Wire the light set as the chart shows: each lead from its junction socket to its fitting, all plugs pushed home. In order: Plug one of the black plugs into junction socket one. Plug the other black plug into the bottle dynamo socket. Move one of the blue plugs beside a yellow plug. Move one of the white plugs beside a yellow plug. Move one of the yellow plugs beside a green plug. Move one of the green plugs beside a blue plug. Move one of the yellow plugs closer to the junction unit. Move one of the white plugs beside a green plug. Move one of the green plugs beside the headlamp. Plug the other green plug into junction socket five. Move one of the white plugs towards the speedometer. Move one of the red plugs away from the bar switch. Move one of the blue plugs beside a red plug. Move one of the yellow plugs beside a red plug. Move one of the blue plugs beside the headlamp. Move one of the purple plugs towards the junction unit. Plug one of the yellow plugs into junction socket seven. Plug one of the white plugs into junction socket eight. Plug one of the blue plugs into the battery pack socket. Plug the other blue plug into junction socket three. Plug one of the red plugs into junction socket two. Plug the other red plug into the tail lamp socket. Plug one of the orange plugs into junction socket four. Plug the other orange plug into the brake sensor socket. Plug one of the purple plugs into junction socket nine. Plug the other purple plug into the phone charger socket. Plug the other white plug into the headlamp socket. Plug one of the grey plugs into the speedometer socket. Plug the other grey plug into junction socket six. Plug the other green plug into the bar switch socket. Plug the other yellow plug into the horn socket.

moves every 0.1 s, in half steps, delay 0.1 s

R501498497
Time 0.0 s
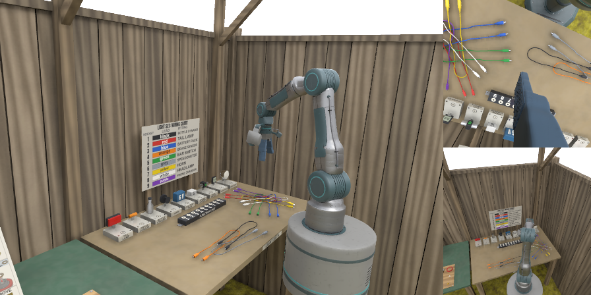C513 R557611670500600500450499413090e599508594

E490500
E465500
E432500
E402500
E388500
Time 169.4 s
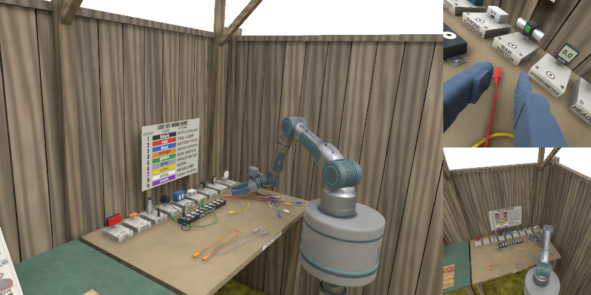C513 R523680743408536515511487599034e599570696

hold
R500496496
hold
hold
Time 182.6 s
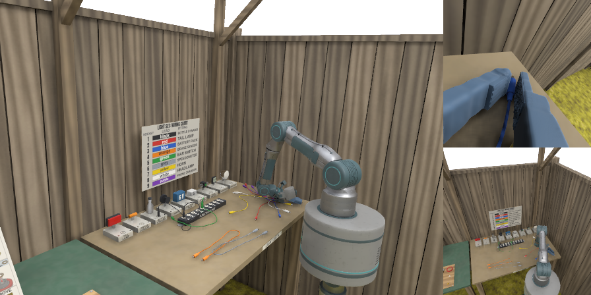C513 R627688728592535515520488403010e585576691

hold
R501492496
R502482498
R500472500500502502500
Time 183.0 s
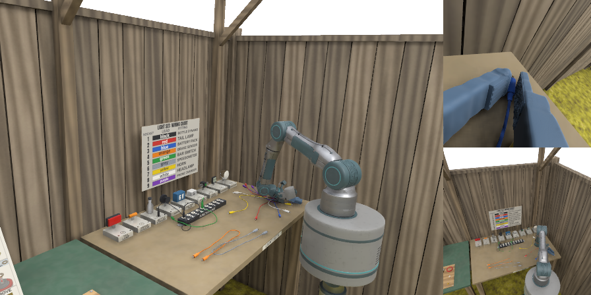C513 R627687728592535515520487403010e585576691

R496464501500504502500
R492454500500512502500
R485446497503520503495
R474446494503528505500
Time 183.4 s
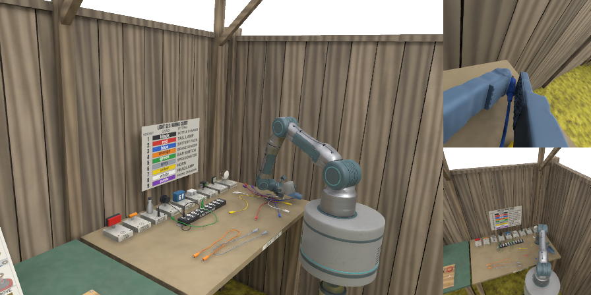C513 R626679728592537509515488402010e586570689

R462450490504534507500
R452458489503538508500
R446462485502540506500
R445464483503540505500
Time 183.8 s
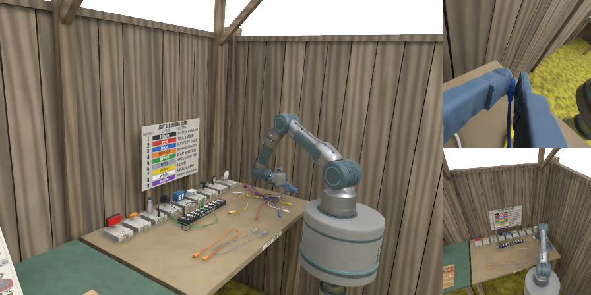C513 R617670727590542487491490401010e588565688

R443464483503538505500
R442462485503538505500
R442462484504540505500
R442464484503540503500
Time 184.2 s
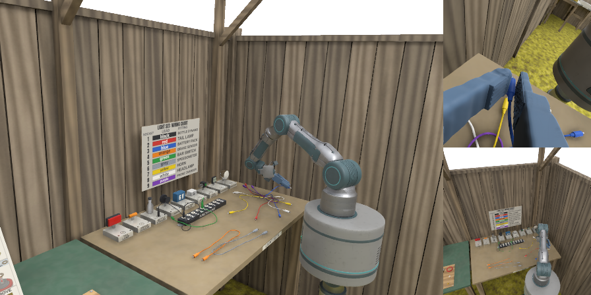C513 R604663724581546464464492407010e588567689

R444466483502540504500
R446472475502540504500
R449476465501540503500
R454486451501540503500
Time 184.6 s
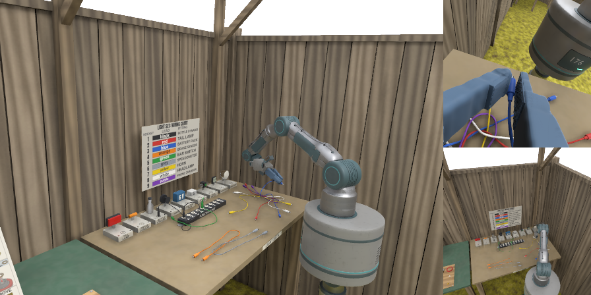C513 R592656720567549444439491421010e589569690

R459494441501540503500
R462496435500542502500
R461498434500542502500
R462500434500540502500
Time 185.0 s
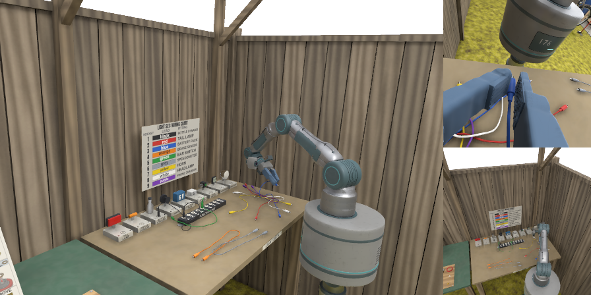C513 R583655708547550427420490441010e590566690

R461500434498540502500
R460502439498542502500
R459508446498542502500
R456522455498540501500
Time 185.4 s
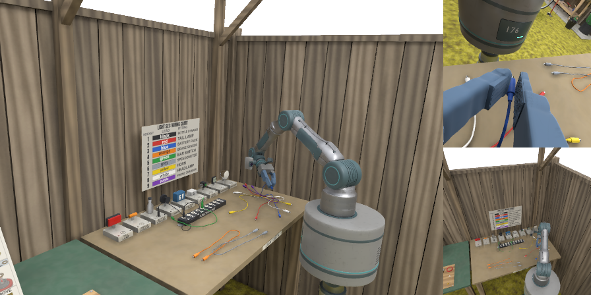C513 R574655696524549416406488467010e593561688

R454532463496540502500
R451540473496540502500
R450544477497540502500
R449548478496540501500
